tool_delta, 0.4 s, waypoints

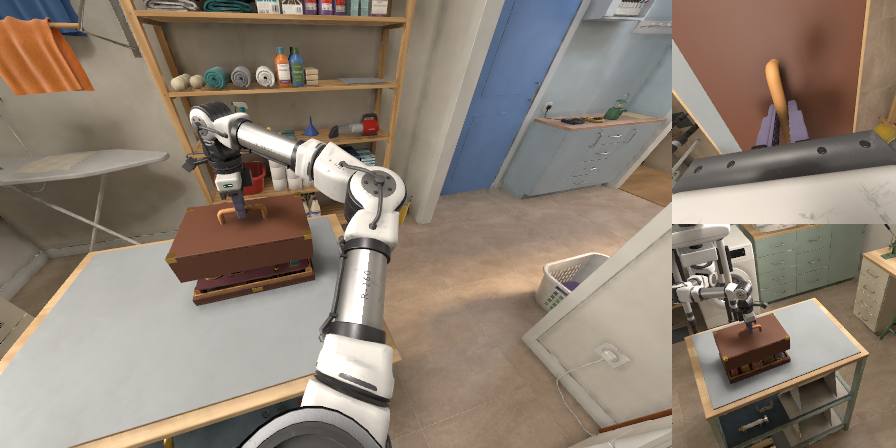R -248 344 483, 0 100 0, -26 0 97, 13. Base. Camera 569, 0 62 78, 100 0 0

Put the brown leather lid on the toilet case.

R501499531500500500487 B500500500
